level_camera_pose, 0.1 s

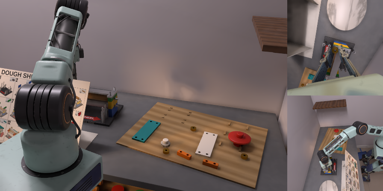R -308 550 1238, 0 100 -1, -25 1 97, 24. Base. Camera 1509, 1 44 90, 100 -2 0
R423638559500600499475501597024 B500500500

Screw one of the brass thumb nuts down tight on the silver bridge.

R423639560500600499475500597000
